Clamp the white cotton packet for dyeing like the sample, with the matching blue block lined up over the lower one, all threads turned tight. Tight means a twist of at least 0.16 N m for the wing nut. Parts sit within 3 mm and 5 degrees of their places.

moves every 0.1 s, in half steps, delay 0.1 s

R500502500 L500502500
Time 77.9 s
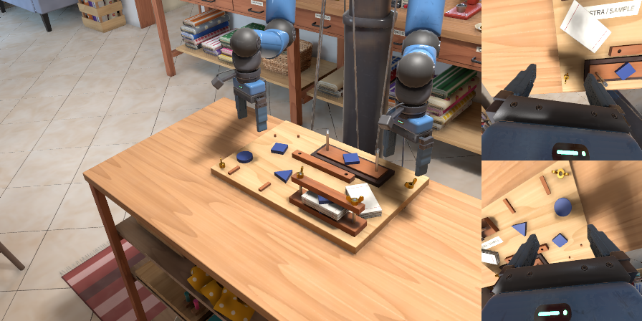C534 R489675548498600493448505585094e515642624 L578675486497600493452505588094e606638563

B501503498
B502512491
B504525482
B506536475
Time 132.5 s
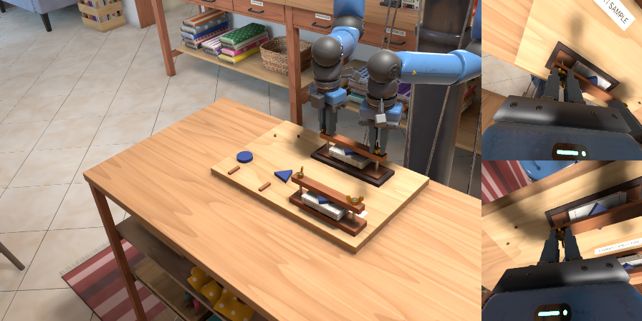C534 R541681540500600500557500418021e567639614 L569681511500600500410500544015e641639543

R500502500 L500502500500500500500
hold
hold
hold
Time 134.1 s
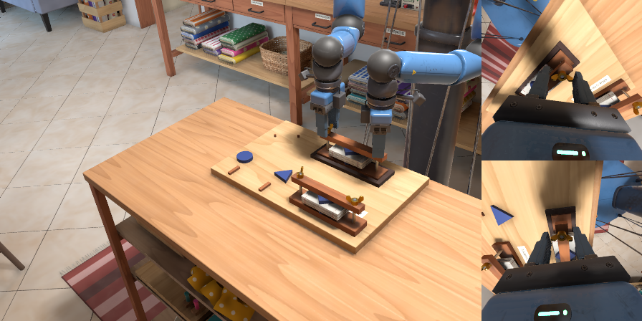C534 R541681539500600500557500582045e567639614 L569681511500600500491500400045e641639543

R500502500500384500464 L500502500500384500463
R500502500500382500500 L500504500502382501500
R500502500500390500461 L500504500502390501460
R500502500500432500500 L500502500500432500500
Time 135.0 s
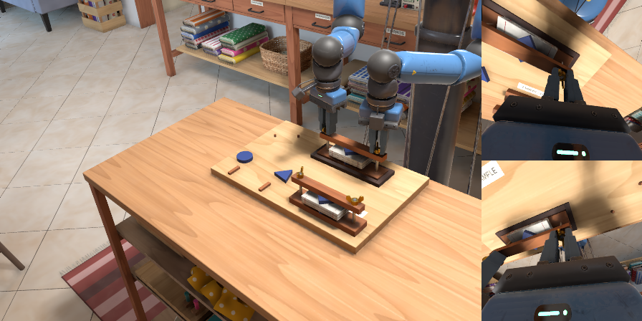C534 R541681540500600501444500583016e567639613 L569681511500600500589500455015e641639543

R500502500500600500500 L500502500500600500500
R500502500500616500500 L500502500500616500500
R500502500500616500500 L500502500500616500500
R500502500500616500500 L499502502500616500500
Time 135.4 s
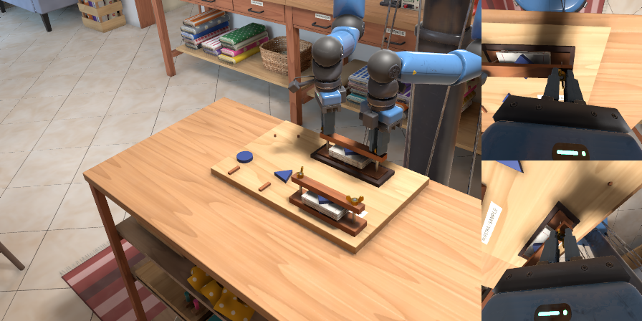C534 R541681539500600500490500599016e567639613 L569681511500600500558500419015e641639543

R500502500500618500500 L499502502500618500500
R500502500500618500500 L499502502500618500500
R501502498500618500500 L499502502500618500500
R501502498500618500500 L499502502500618500500
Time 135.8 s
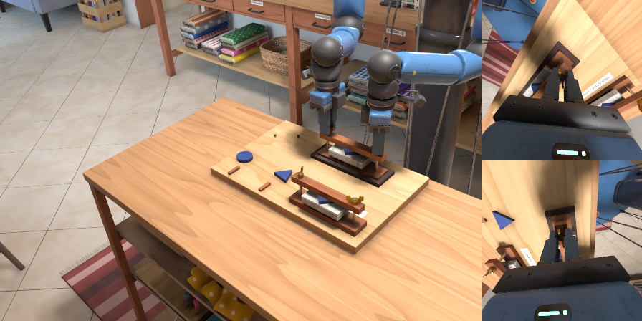C534 R541681540500600500579500562016e567639614 L569681511500600500462500407015e641639543

R501502498500616500500 L499502502500618500500
R501502498500616500500 L500502503500618500500
R501504498500618500500 L500502503500618500500
R501504498500618500500 L499502502500618500500
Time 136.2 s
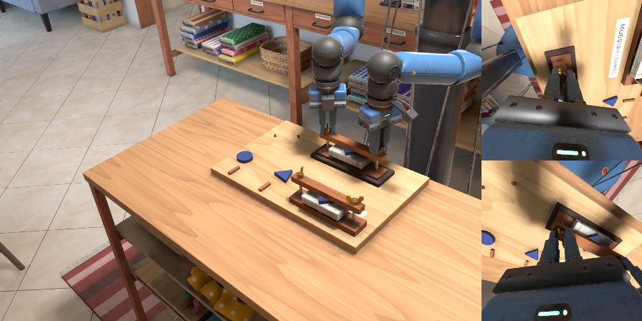C534 R541681540500600500597500478016e567639614 L569681511500600500404500472015e640639543

R501502498500610500529 L499502502499608502530
R501502498500568500500 L499502502499568502500
L499502502500524500500
hold
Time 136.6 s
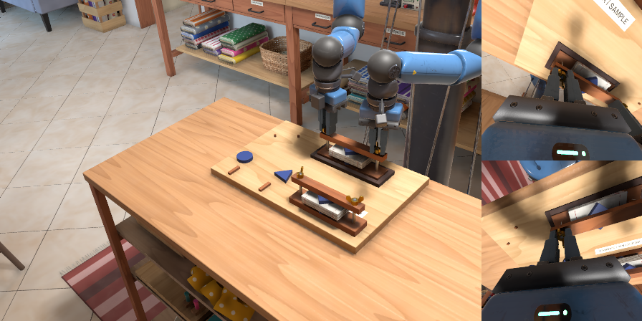C534 R541681540500600500559500419016e567639613 L569681511500600500409500541015e641639543

R502504501500500500500
hold
hold
hold
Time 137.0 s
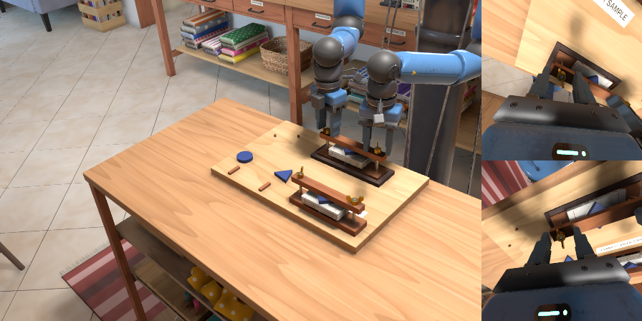C534 R541681539500600500556500417045e567639614 L569681511500600500411500545045e640639543

R500502500500492500500 L501502498500492500500
R500502500500450500500 L501502498500450500500
R500502500498406499500 L500502500500406500500
R500502500498388499500 L500502500500388500500
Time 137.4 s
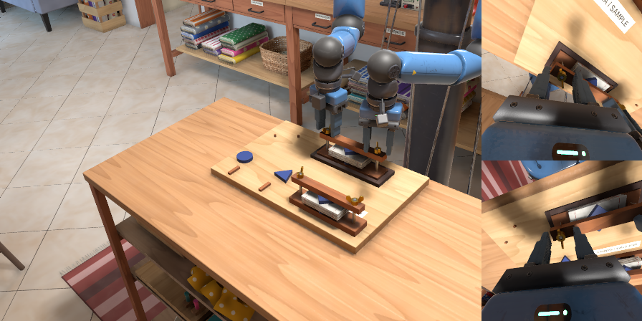C534 R541681539500600500569500427045e567639614 L569681511500600500404500529045e641639543

R500502500500384500500 L500502500500384500500
R500502500500382500500 L500502500500382500500
R500502500500382500500 L500502500500382500500
R500502500500382500500 L500502500500382500500
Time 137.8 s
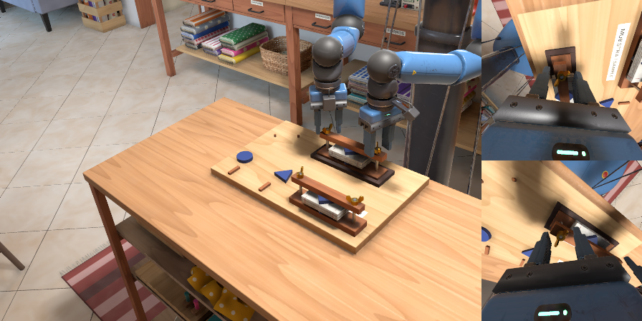C534 R541681539501600500600499506045e567639614 L569681511500600500416500445045e641639543

R500502500500382500500 L500502500502382501500
R500502500499384502500 L500502500502384501500
R500502500499384502500 L502502501500384500500
R500502500500382500500 L500502503500382500500
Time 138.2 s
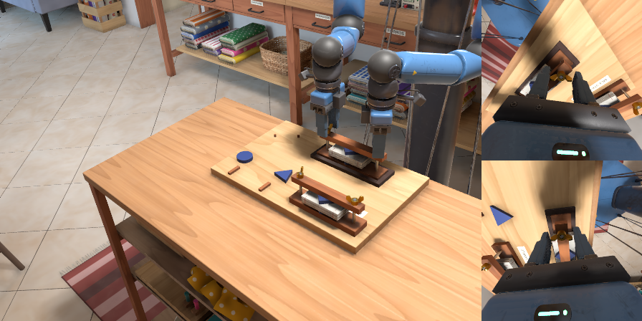C534 R541681539500600500557500582045e567639614 L569681511499600500491500400045e641639543

R500502500500382500464 L499502502500382500464
R500502500500382500500 L498502499500384500500
R500502500500392500461 L500502500500392500461
R500502500500434500500 L500504500502432501500
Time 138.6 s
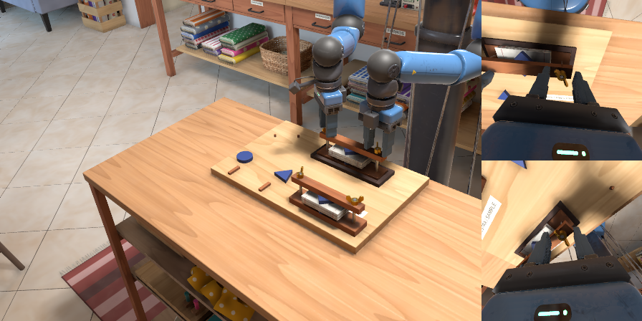C534 R541681539500600500471500596045e567639614 L569681511500600499572500430042e641639543

R500502500500476500500 L500504500502476501500
hold
hold
hold
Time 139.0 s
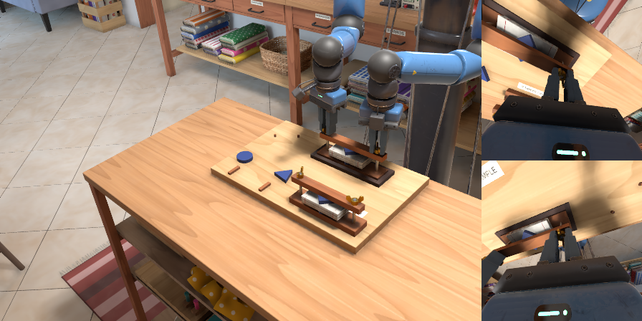C534 R541681540500600500444500583015e567639614 L569681511500600500590500455015e641639543

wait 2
R501502498498550499500 L500502500500550500500
R501502498500600500500 L500502500500600500500
R501502498500618500500 L500502500500616500500
R500502500500618500500 L500502500500618500500
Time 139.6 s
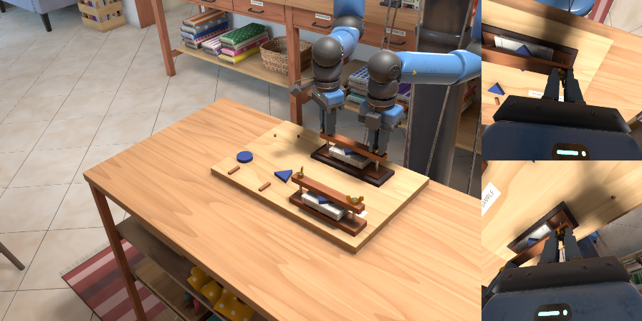C534 R541681540500600500467500594015e567639613 L569681511500600500575500434015e641639543

R500504500500618500500 L500502500498618499500
R500504500500618500500 L500502500498616499500
R500502500500618500500 L500502500500618500500
R500504500500616500500 L500502500500618500500
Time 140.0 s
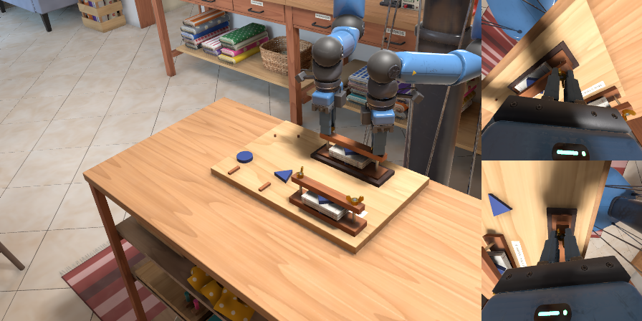C534 R541681539500600500563500578015e567639614 L569681511500600500484500401015e640639543

R500504500500618500500 L500502500499618502500
R500504500500618500500 L500502500499616502500
R500504500500618500500 L500502500500616500500
R500504500501618498500 L500502500500618500500
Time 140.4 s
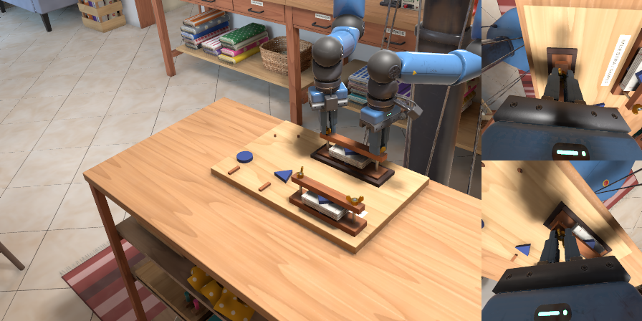C534 R541681539500600500600500499015e567639614 L569681511500600500413500451015e641639543

R500504500501616498500 L500502500499618502500
R502504501500608500529 L500502500499610502530
R500502500500568500500 L500502500499568502500
R500502500500524500500 L500502500500524500500
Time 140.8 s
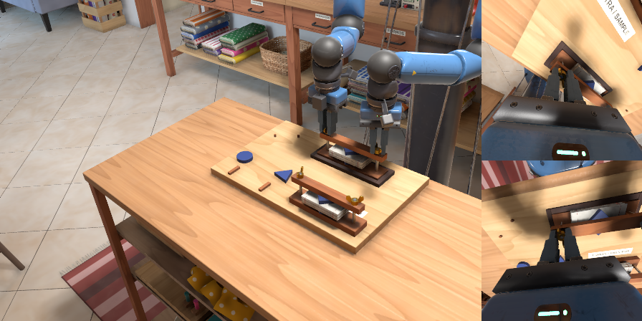C534 R541681539500600500571500430015e567639614 L569681511500600500403500526015e641639543

hold
hold
hold
R501502498500492500500 L500502500499490502500
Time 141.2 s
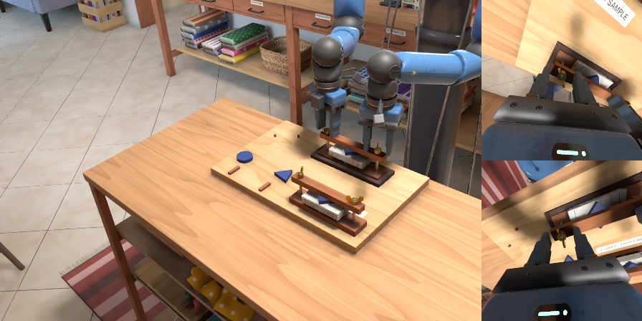C534 R541681540500600500556500417044e567639614 L569681511500600500411500545045e640639543

R501502498500450500500 L500502500499450502500
R500502500500406500500 L500502500500406500500
R500504500500388500500 L500502500500386500500
R500504500500384500500 L500502500500384500500
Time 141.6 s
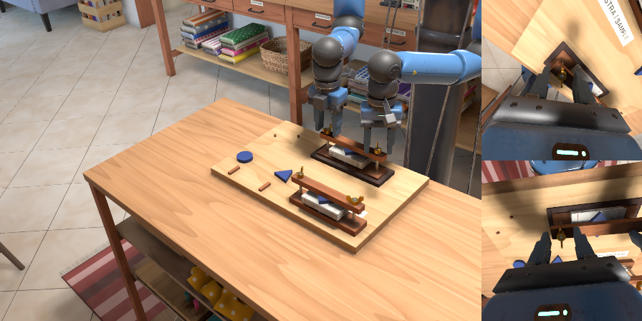C534 R541681539500600500582500443044e567639614 L569681511500600500400500509045e641639543

R500502500500382500500 L500504500502384501500
R500502500500382500500 L500502500502382501500
R500502500500382500500 L500502500500382500500
R502502501500382500500 L500502500500382500500
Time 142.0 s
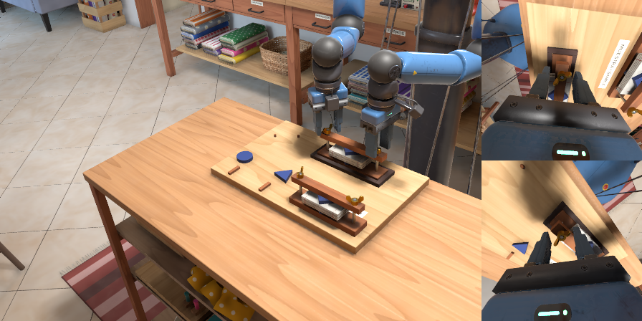C534 R541681539500600500596500528044e567639614 L569681511499600500431499428045e641639543

R502502501500382500500 L499502502500382500500
R500502500500382500500 L500502500502382501500
R500502500500384500500 L500502500502384501500
R500502500498384499464 L500502500501384498464
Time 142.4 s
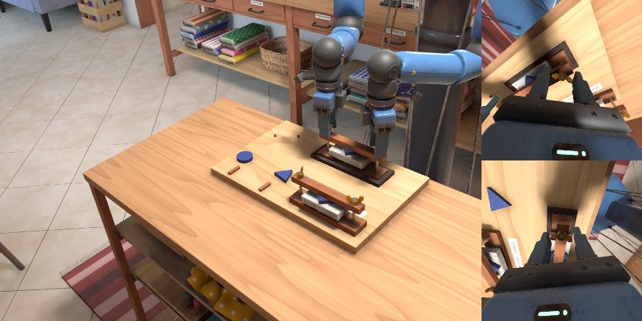C534 R541681539500600500537499593044e567639613 L569681511499600500513500401045e641639543

R500502500498382499500 L500502500500382500500
R500502500500390500461 L500502500500390500461
R500502500499432502500 L502504501500432500500
L500502500
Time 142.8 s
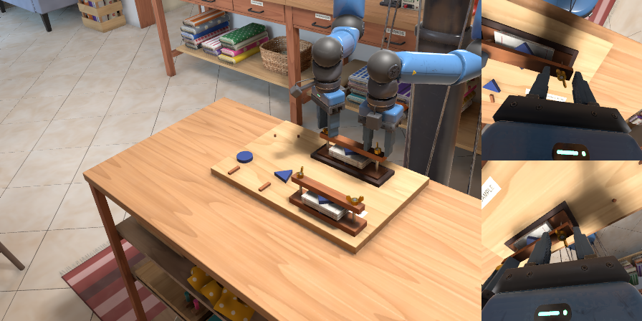C534 R541681539501600500453500588039e567639613 L569681511500600500584500446042e641639543

R500502500500498500500
R500502500 L500502500502500501500
R500502500500500500500
hold
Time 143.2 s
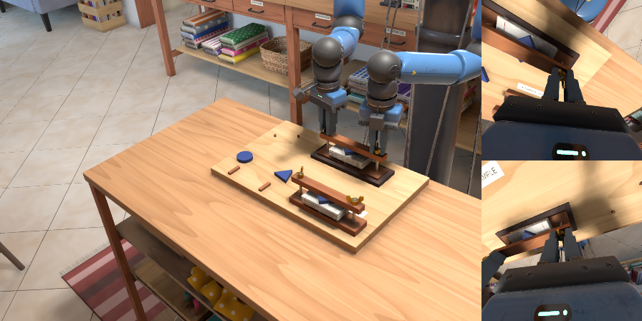C534 R541681540500600500444500583015e567639614 L569681511500600500589500455015e641639543

hold
R500502500500550500500 L500502500500550500500
R500502500500600500500 L500502500500600500500
R500502500500616500500 L500502500500616500500
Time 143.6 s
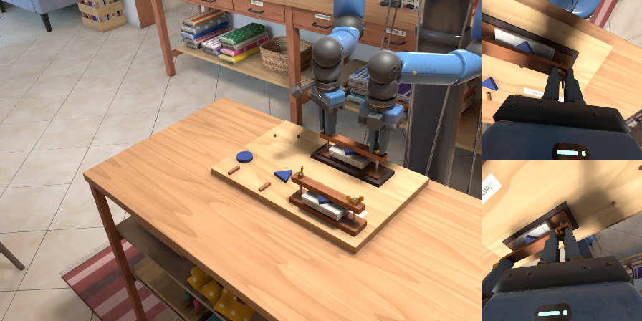C534 R541681539500600500468500595015e567639614 L569681511500600500575500433015e641639543

R500502500500616500500 L499502502500616500500
R500502500500616500500 L499502502500618500500
R500502500500618500500 L499502502500618500500
R501502498500618500500 L499502502500618500500
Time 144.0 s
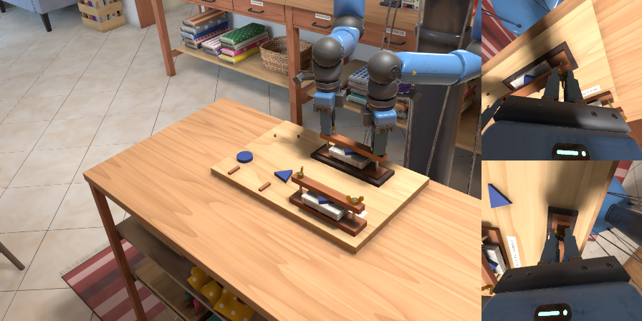C534 R541681540500600500553500585015e567639614 L569682511500600500495500400015e641639543

R501502498500618500500 L500502500500618500500
R501502498500618500500 L499502502500618500500
R501502498500618500500 L499502502500618500500
R501502498498618499500 L500502503500618500500
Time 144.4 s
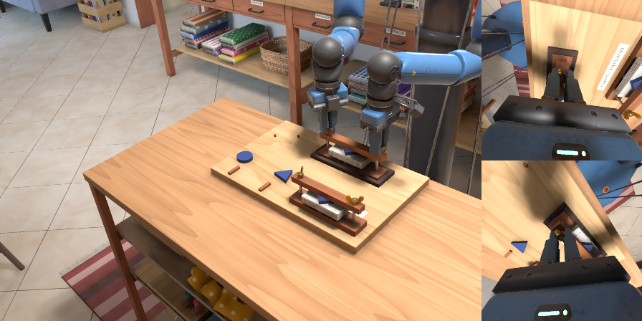C534 R541681540500600500599500511015e567639614 L569682511500600500419500442015e640639543

R501502498498616499500 L500502503500618500500
R501502498500616500500 L499502502500618500500
R501502498500610500530 L499502502500610500530
R501502498498568499500 L499502502499568502500
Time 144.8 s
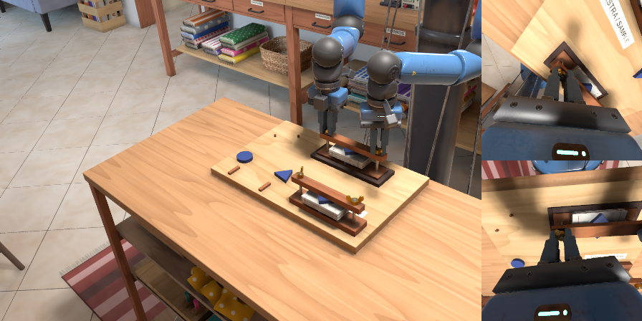C534 R541681540500600501571500430015e567639614 L569682511500600500404500526015e640639543

R501502498498524499500
L500502500500504500500
hold
hold
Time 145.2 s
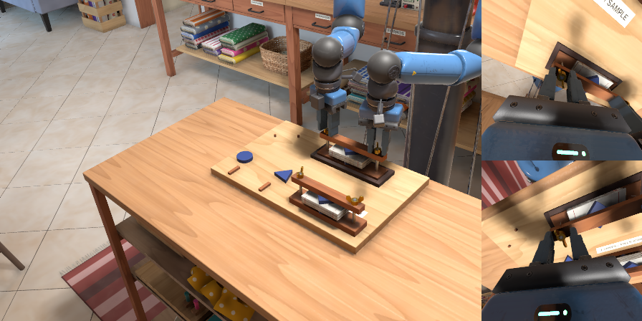C534 R541681539500600500555500417040e567639614 L569682511500600500411500545031e641639543

hold
hold
R502502501500492500500 L502502501500490500500
R502502501500450500500 L502502501500450500500
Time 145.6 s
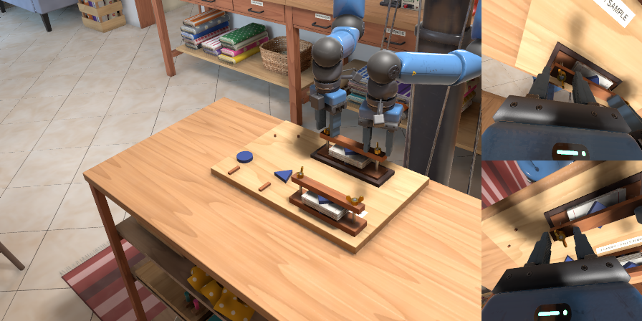C534 R541681539500600500556500417045e567639614 L569682511500600500411500545045e641639543

R500502500500406500500 L500502500500406500500
R500502500500386500500 L500502500500386500500
R500504500500382500500 L500502500502384501500
R500504500500382500500 L500502500502382501500
